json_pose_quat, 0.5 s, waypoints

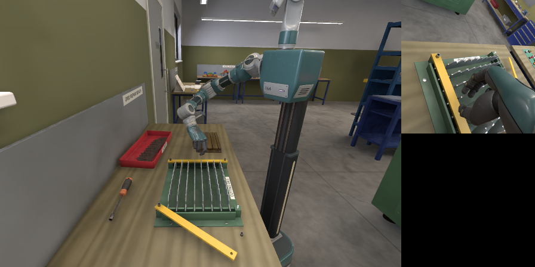R 401 -156 99, 2 -1 -100, -17 98 -1, 21, tips 15 29 124, 24 64 125, 6 65 125, -10 40 66, -21 39 60. Base. Camera 841 584 553, -47 -79 -38, -86 51 2
{"arm": {"position": [0.401, -0.156, 0.099], "rotation": [0.007, -0.087, 0.996, -0.004], "gripper": 0.021, "thumb": [0.015, 0.029, 0.124], "index": [0.024, 0.064, 0.125], "middle": [0.006, 0.065, 0.125], "ring": [-0.010, 0.040, 0.066], "little": [-0.021, 0.039, 0.060]}, "base": [0.000, 0.000, 0.000]}

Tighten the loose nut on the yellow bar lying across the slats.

{"arm": {"position": [0.363, -0.134, 0.098], "rotation": [0.003, -0.519, 0.855, -0.003], "middle": [0.006, 0.066, 0.125], "ring": [-0.010, 0.040, 0.065]}}
